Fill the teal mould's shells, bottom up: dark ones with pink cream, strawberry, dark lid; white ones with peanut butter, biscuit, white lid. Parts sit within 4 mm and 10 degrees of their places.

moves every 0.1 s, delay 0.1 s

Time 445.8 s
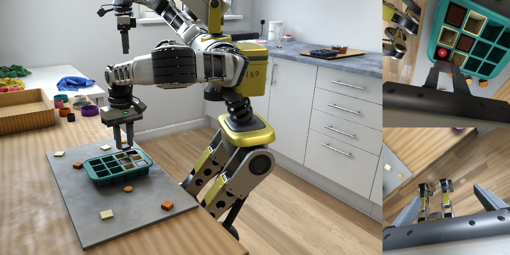C522 R437546567500600500484500599110e467505632 L453603468500600500417500445026e494532411

L506501498
hold
L500500500
hold
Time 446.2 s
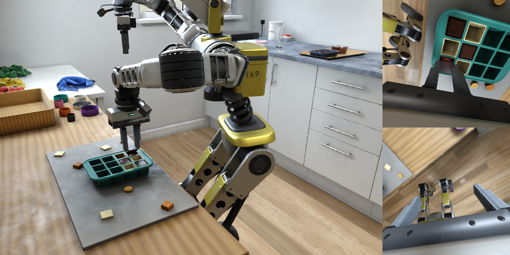C522 R437547568500600500484500599110e467505632 L455604467500600500415500448026e495532410

hold
L500503501500501500500
L500506501
L500507501
L500506501500500500507
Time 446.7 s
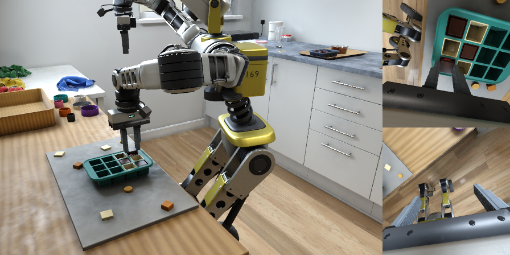C522 R437547568500600500484500599110e467505632 L455606468500600500414500449026e495533410

L500504500
hold
hold
L499499500500499500500
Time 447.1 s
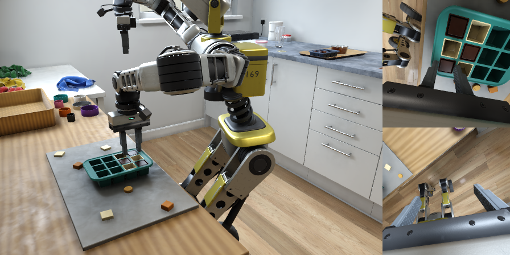C522 R437547567500600500484500599110e467505632 L455607468500600500414500449033e494533410

L496493499500496500500e499493502
L490487498500492500500
L479489496500488500500
L469494494500485500500
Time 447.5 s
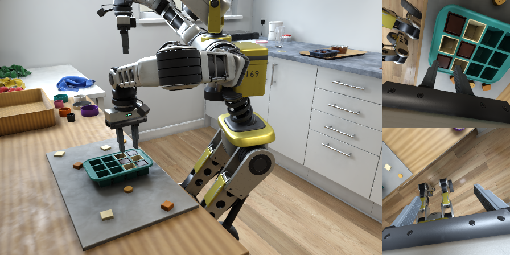C522 R437546568500600500484500599110e467505632 L448603466500600500422500438033e493531411

L460498492500484500500
L455500491500484500500
L453504491500483500500
L454508491500483500500
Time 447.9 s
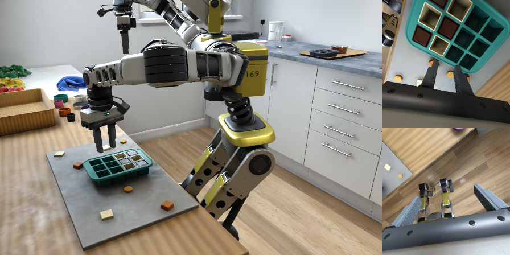C522 R437547568500600500484500599110e467505632 L432603463501600500437501422033e484531417

L459513492500484501500e476505518
L466516493500485501500
L477516495499487501500
L486513497499490500500
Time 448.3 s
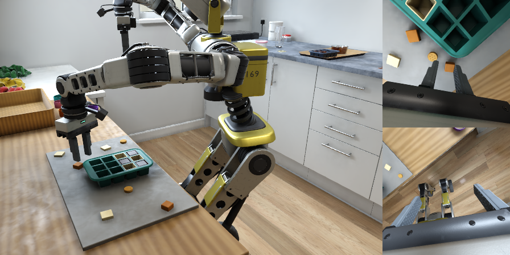C522 R436547568500600500484500599110e467505632 L417609460501600500456500410033e476534424

L494507499500495500500
hold
L500500500500500501500
hold
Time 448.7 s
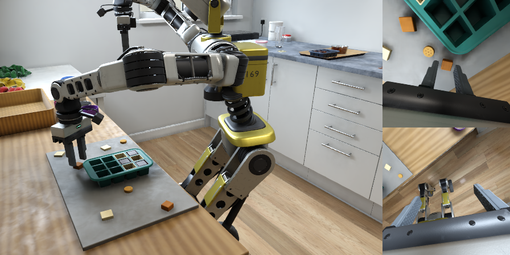C522 R437546567500600500484500599110e467505632 L416611460500600500460500408033e474535425

hold
L499504499500499500500
L499507499
L499507500
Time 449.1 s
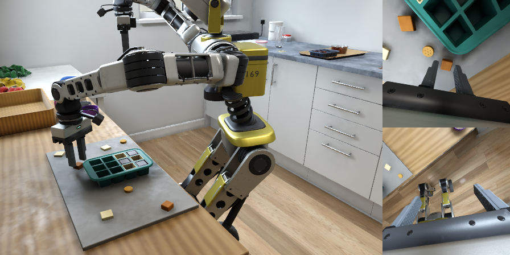C522 R437547568500600500484500599110e467505632 L415612460500600500461500408033e474536425

L500503500
hold
L500501500500500500487
hold
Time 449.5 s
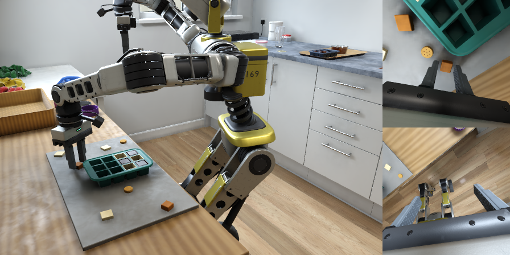C522 R437547568500600500484500599110e467505632 L415613460500600500461500408032e474536425

L500500500
hold
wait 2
L500491500500501500500
L502481500500504500500
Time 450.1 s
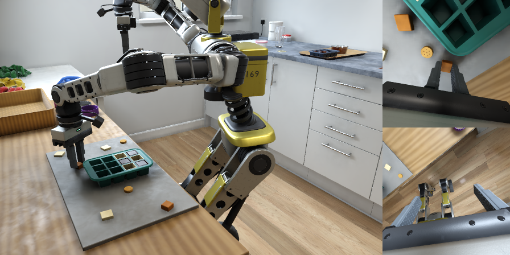C522 R436547567500600500484500599110e467505632 L415612460501600500461500408022e474536425

L509475501500509500500
L519476502500513500500
L530481503500516500500
L539488503500518500500
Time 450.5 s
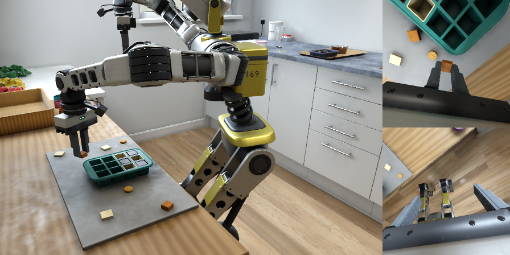C522 R436547568500600500484500599110e467505632 L423602461500600500445500416022e480531420

L543495504500519500500e526495482
L542500504500518499500e523498485
L537503503500518499500e521500487
L531504502500518499500
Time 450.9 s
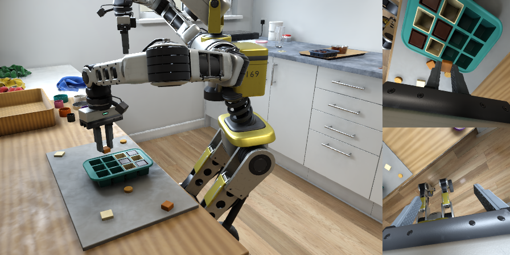C522 R437547568500600500484500599110e467505632 L442602462500600500422500437022e490530413

L522503502500515500500
L513503502500511500500
L506502501
L502501500500502499500
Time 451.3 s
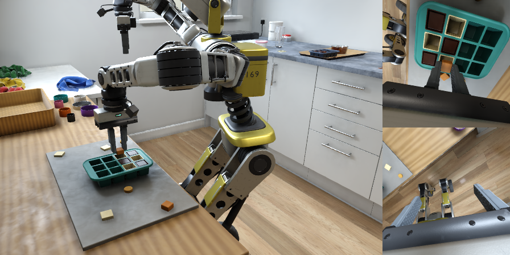C522 R437546568500600500484500599110e467505632 L447603463500600500415500448022e494531411

hold
hold
L499506500
L499511501
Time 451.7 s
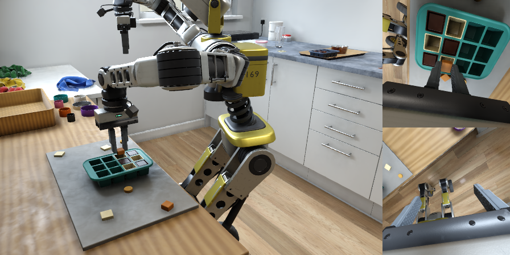C522 R437546568500600500484500599110e467505632 L447604462500600500414500449022e494532411

L500510500
L500505500500500500509
L500502500
L500501500
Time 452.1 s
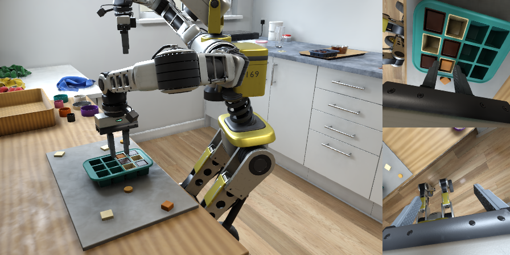C522 R437546567500600500484500599110e467505632 L447606463500600500414500449031e493533411

hold
L500499500500501500500
L499493501500505500500
L498488503500509500497
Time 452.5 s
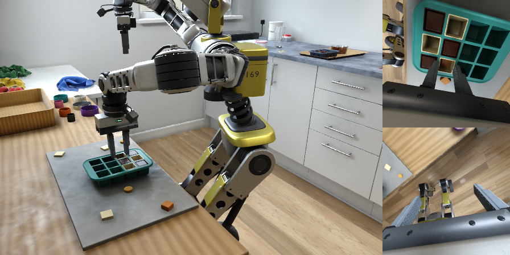C522 R437547567500600500484500599110e467505632 L447605463500600500413500451031e493532411

L495489506500513500500
L492493509500516500500
L490497511500518500500
L490500513500518500500
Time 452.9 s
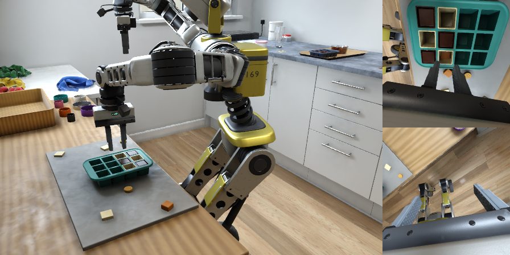C522 R437547568500600500484500599110e467505632 L444602466500600499404500472028e490531413

L489502514500518500500
L489503513500518500500e485496511
L490504511500518500500
L492505509500517500500
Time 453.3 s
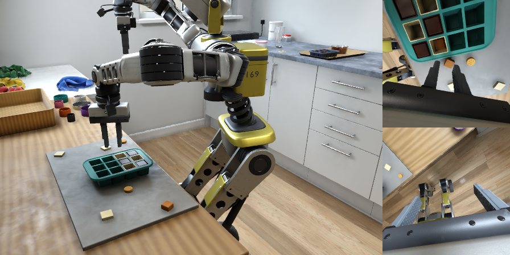C522 R437547568500600500484500599110e467505632 L439603472500600499400500498028e483530418

L495505507501514500500
L496504504501511500500
L498502502500506500500
hold
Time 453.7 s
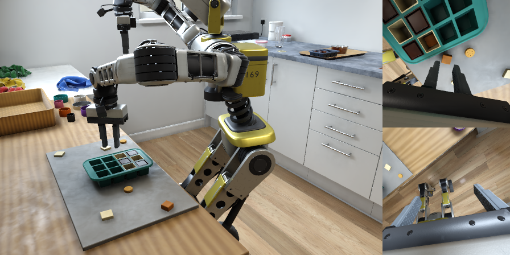C522 R437546567500600500484500599110e467505632 L438605474501600500401501515028e481531420

hold
hold
L501508499
L501516500500499500500
L501519500
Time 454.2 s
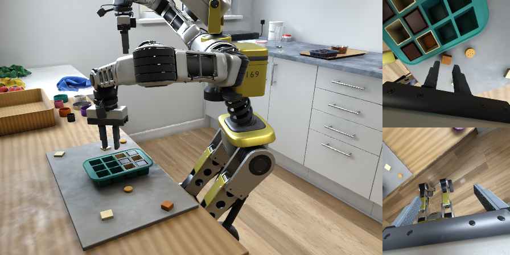C522 R437547567500600500484500599110e467505632 L438609474501600500401501514028e480533420

L500517500500499500500
L500511500
L500506500
hold
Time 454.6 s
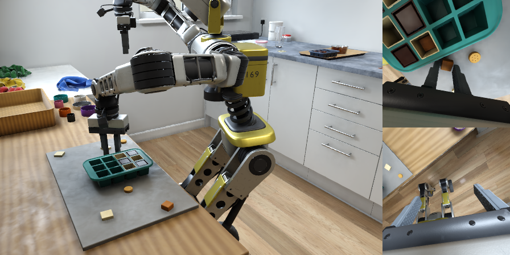C522 R437547567500600500484500599110e467505632 L438613474501600500401501513028e479535420

hold
L500500500500500500493
hold
hold
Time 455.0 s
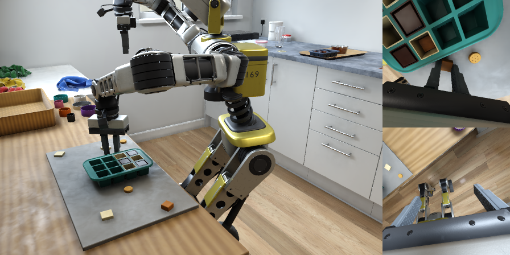C522 R437547568500600500484500599110e467505632 L438613474501600500401501513022e479535420

hold
L500490500500498500500
L500480500500495500500
L501472499500491501500
L505472497500486500500
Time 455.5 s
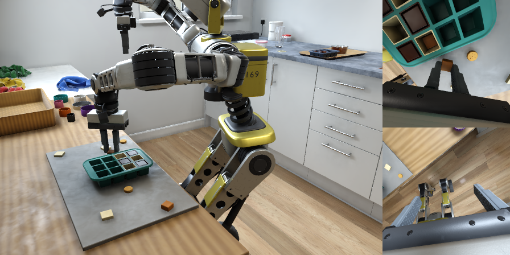C522 R437547568500600500484500599110e467505632 L438606474500600500400500506022e481532419

L513480492500482500500
L522491486500481500500e522494486
L530498481500480500500
L534500479500480500500
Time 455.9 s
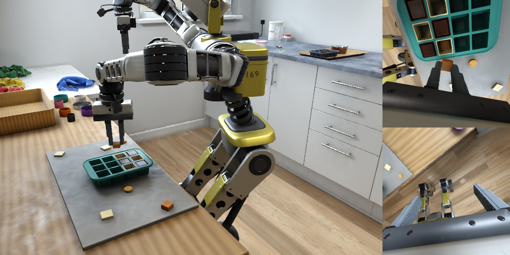C522 R437546568500600500484500599110e467505632 L446601468500600500402500479022e490530413

L533502480500480500500
L528504483500481499500
L519504488500485499500
L511504493500489499500
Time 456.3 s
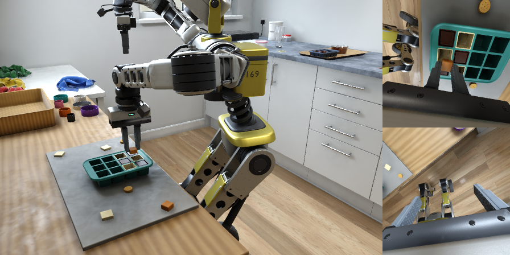C522 R437547567500600500484500599110e467505632 L458602461500600500412500453022e503533406

L505502497500494500500
L502501499
hold
hold
L499506500
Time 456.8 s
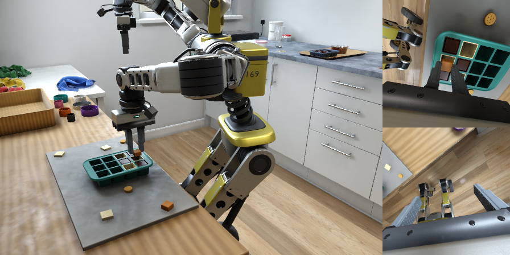C522 R437547568500600500484500599110e467505632 L459603460500600500414500449022e505534406

L499511500500499500500
L499510500
L500506500500500500511
L500503501
